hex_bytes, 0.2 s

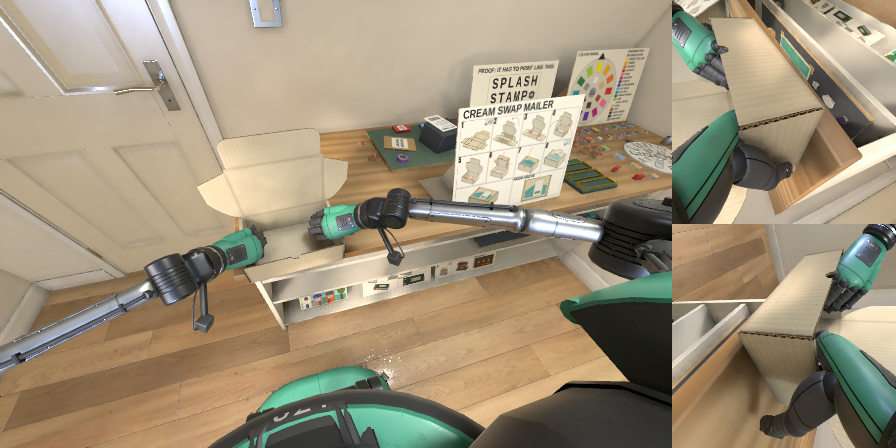R 3 484 381, -14 77 63, -95 7 -31, 76, tips 15 1 124, 21 92 125, 4 92 125, -12 93 122, -27 93 108. L -216 484 316, -34 66 68, -93 -11 -36, 5, tips 10 -40 124, 21 -60 125, 4 -60 125, -12 -60 121, -28 -58 109. Base. Head -14 45. Camera 1308, 2 77 63, 100 -2 0

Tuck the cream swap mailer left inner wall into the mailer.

7B77EF7AF80080080053F7FF8588007A77C17F67FF7BF8087FF7C48018037AB80F7D57E87D380A7F97FCFFF80F7BA7DE8018247F57FF8187FD7FF80D801800800800800800800800800
